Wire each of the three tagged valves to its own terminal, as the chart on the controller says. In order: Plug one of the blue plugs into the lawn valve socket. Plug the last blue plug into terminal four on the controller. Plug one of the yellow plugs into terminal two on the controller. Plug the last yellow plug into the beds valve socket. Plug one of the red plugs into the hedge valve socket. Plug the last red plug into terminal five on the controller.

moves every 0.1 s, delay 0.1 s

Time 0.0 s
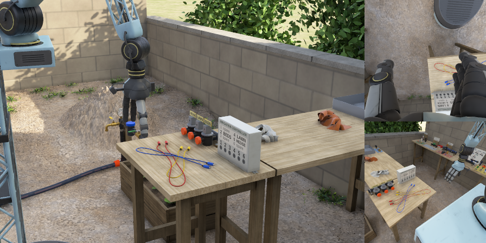C518 R462635654500600500466500594153t500408676i530590678m500590678r470590678e418460671

hold
Ri500503499r500503499
Ri500513494r500513494
Ri500520490r500520490
Ri500528483r500528483
Ri500522485r500522485
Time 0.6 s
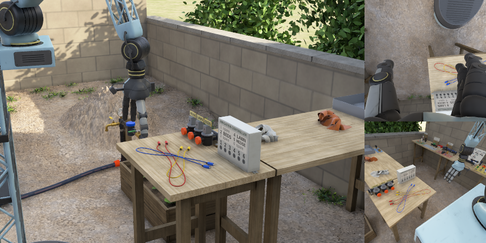C518 R462635654500600500466500594153t500408676i530605671m500590678r470605671e418460671

Ri500512491r500512491
Ri500506494r500506494
hold
hold
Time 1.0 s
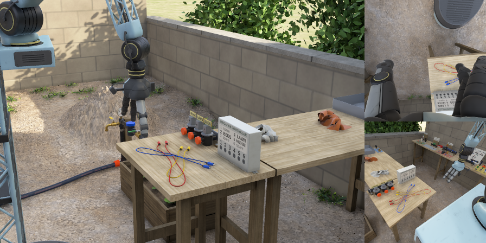C518 R462635654500600500467500594153t500407676i530621660m500590678r470621660e418460671

R502497504t500504500m500497500
R507494509500502500500t500507500m500493500
R514487519501504499500t500510500m500490500
R522480531501505498500t500510500m500490500
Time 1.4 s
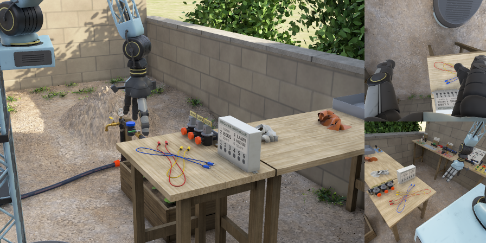C518 R464633657500600500468500595149t500413676i530619662m500585679r470619662e418459673

R528473539502506498500t500510499m500490499
R532470545502506498500t500508499m500490499
R534469546502507497500t500507499m500489499
R534470545502507497500t500506500m500489500
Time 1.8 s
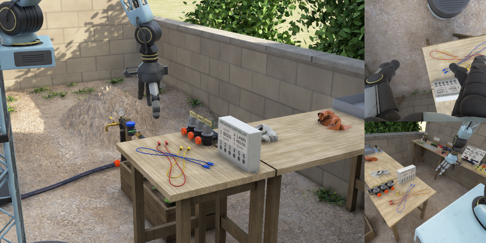C518 R476622674503600503477498597124t500424676i530619662m500571678r470619662e416453683

R534470545502507498500t500507500m500489500
R534470546502506498500t500508500m500489500
R534470546502506497500t500508500m500489500
R533470545501506497500t500509500m500489500e498492532
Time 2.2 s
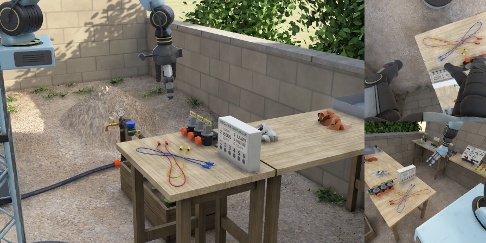C518 R491609694507600505487496599104t500431676i530619662m500558678r470619662e415448696

R530472541501506497500t500509500m500488498e498493530
R526477536501506498500t500509500m500488493
R519483526501505498500t500509500m500488488
R513489515t500509500m500489485
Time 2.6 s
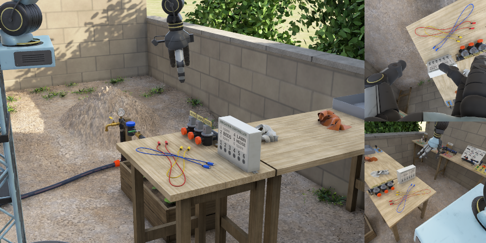C518 R503598711511599505496496600079t500441676i530619662m500543673r470619662e414445708

R506494507501501499500t500509500m500490489
Rt500510496m500491494
Rt500511490m500490498
Rt500511486m500490500
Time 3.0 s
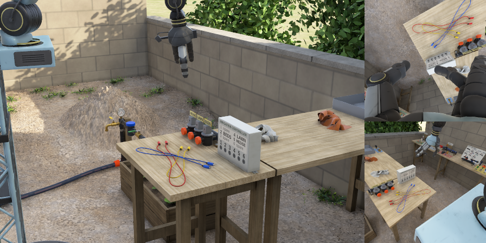C518 R505596714512599505498495600055t500452674i530619662m500530660r470619662e414445710

Rt500510485m500494500
Rt500510490m500495500
Rt500508495m500495500
Rt500507499m500496500
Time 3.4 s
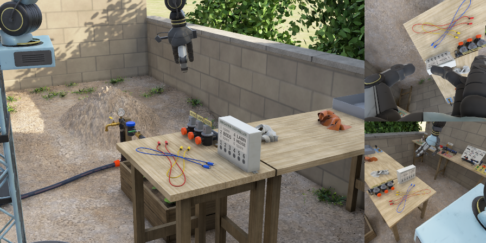C518 R505596714512599506497495600033t500466658i530619662m500522660r470619662e414445710

Rt500506501
Rt500505501
Rt500506500
Rt500505500
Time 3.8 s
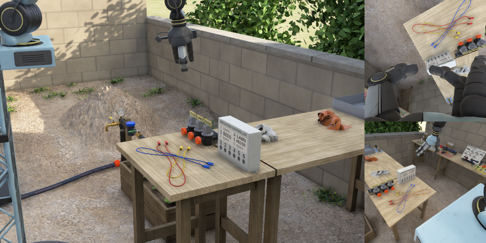C518 R505596714512599506497495600023t500472658i530619662m500518660r470619662e414445710

Rt500505500
Rt500500499m500499499
R500501500t500503498i500504497m500494497r500504497
R500504500t500502500i500506495m500501500r500506495e500504501
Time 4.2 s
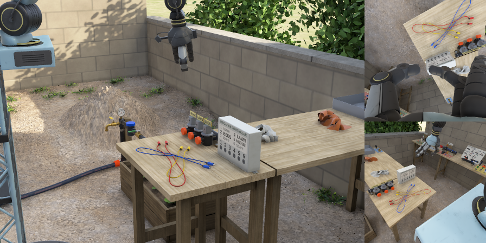C518 R505596714512599506497495600019t500476658i530619662m500518660r470619662e414445710

R500508500t500502499i500504496m500498499r500504496e500508501
R500511500t500502501i500503497m500503502r500503497e499512500
R500514500m500502501e499515500
R500517500i500505496r500505496e499518500
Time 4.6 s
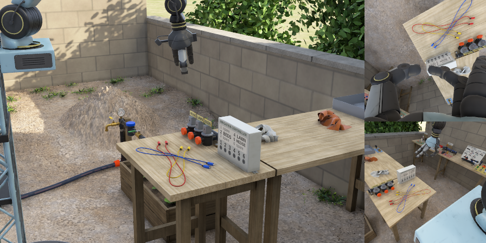C518 R505600714512599506497495600016t500478658i530621660m500517660r470621660e414448710

R500520500e500520500
R500523500i500503497r500503497e501522500
R499526500e503524500
R499526500e502523500
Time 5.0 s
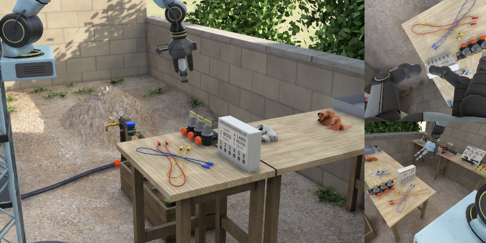C518 R505609714512599506497495600016t500479658i530625657m500518660r470625657e414457710

R500523500e501522500
R500521500e500522500
R500521500e500522500
R500521500e500521500
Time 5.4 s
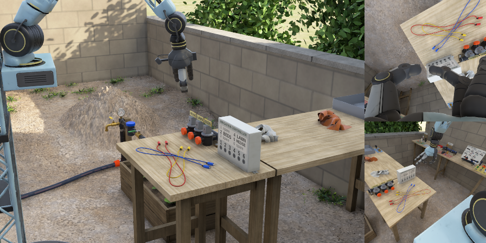C518 R505619714512599506497495600016t500479658i530625657m500518660r470625657e415466710

R500521500e500521500
R500522500e500522499
R500522500e500522499
R500521500e500521500
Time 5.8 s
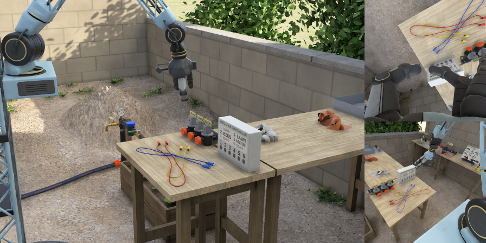C518 R505628714512599506497495600016t500479658i530625657m500519660r470625657e415475710

R500520500e500520501
R500519500e500520500
R500519500e500520500
R500520500e500520500
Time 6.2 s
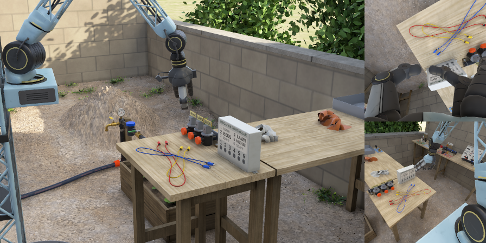C518 R505637714512599506497495600016t500479658i530625657m500519660r470625657e415484710

R500520500e500520500
R500520500e500520500
R500520500e500520500
R500520500e500520500
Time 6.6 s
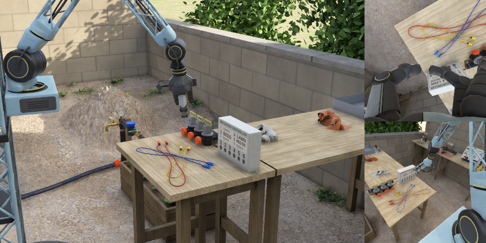C518 R505645714512599506497495600016t500479658i530625657m500519660r470625657e415493710

R500520500e500520500
R500520500e500520500
R499520500e499520500
R499520500e499520500
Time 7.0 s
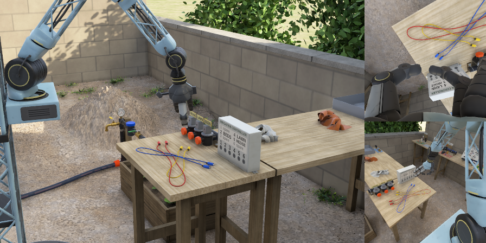C518 R505654714512599506497495600016t500479658i530625657m500519660r470625657e415501710

R500519500e499520500
R500520500e500521500
R500520500e500521500
R500521500e500521500
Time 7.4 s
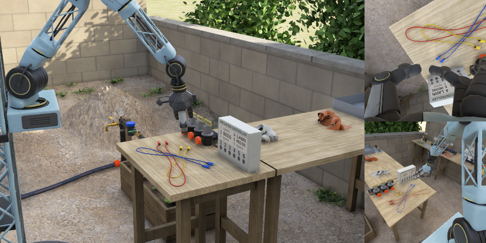C518 R505663714512599506497495600016t500479658i530625657m500519660r470625657e415510710

R500521500e500521500
R500521500e500521500
R500520500e500521500
R500521500e500521500
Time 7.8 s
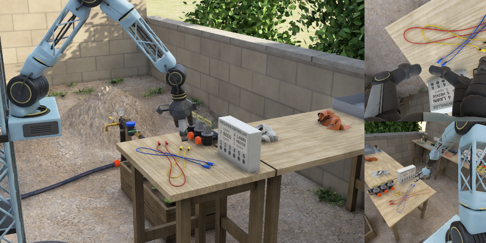C518 R505672714512599506497495600016t500479658i530625657m500519660r470625657e415519710

R500521500e500521500
R500520500e500521500
R500520500e500521500
R500521500e500521500
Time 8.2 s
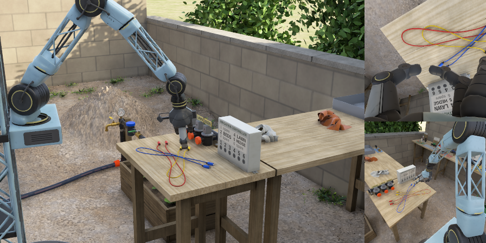C518 R505680714512599506497495600016t500479658i530625657m500519660r470625657e415528710

R500521500e500521500
R500520500e499520500
R499518500e498520500
R500516500e497519501
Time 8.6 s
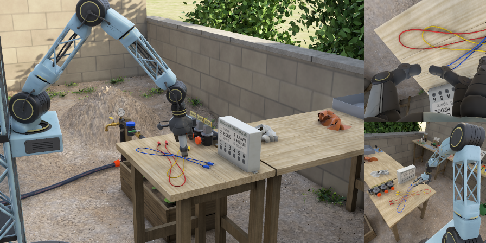C518 R505689714512599506497495600016t500479658i530625657m500519660r470625657e415537710

R500512500e497515501
R500509500e499510500
R500505500e500505500
R500503500
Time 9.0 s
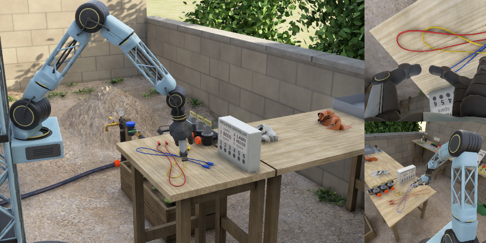C518 R505694714512599506497495600016t500479658i530625657m500519660r470625657e414543710

hold
hold
R503502506500503499500
R508505514501507498500
R516510527501512497500
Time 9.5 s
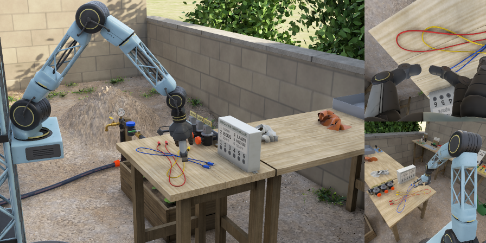C518 R505694715513599505499495600016t500479658i530625657m500519660r470625657e414544711

R524514536501517496500
R529520543501519495500
R531525544501518494500
R527528537501515495500
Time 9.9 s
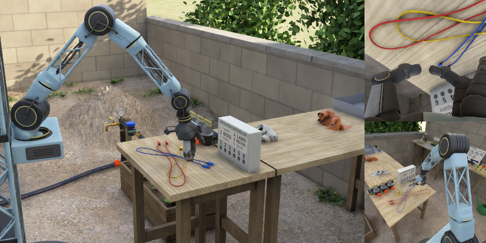C518 R514700729519598504521492597016t500479658i530625657m500519660r470625657e421549722

R521527528501511496500
R514521516500506497500
R508515507500503498500
R503507502
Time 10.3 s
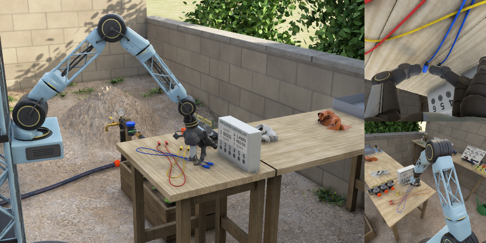C518 R523711741524597501537490592016t500479658i530625657m500519660r470625657e429558735

R500503500
hold
R500500500
R501500500500499500500t500499500m500501500
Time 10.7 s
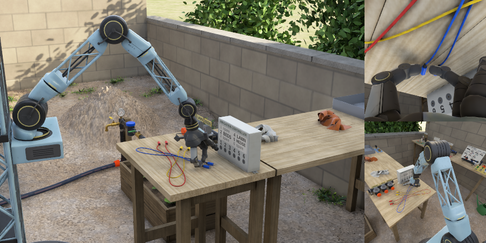C518 R524713742525597501538490592016t500479658i530625657m500519660r470625657e430559736

R503500500500495500500
R504500500499492500500
R505501499499491499500
R504502500500494499500
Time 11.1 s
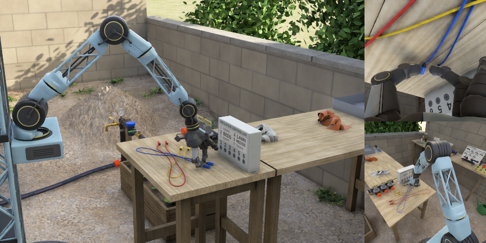C518 R525713742525597502533490594017t500479658i530625657m500519660r470625657e431559734

R502504500
R500506500
R499506501
R500506500
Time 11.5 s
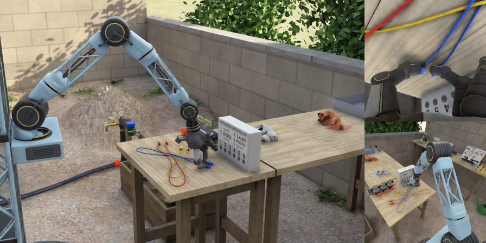C518 R526714742525597503527490596018t500478658i530625657m500519660r470625657e432561732

R500506500
R500506500
R500500500
hold
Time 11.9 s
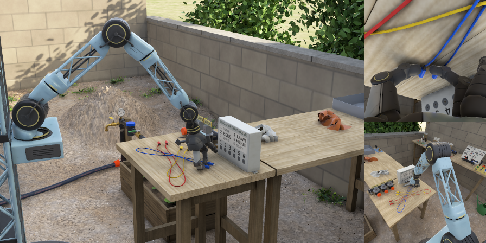C518 R526716742525597503527490596017t500479657i530625657m500519660r470625657e433562732

hold
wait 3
Rt500501500m500499500
R500501500t500504500m500496500
Rt500505500m500495500
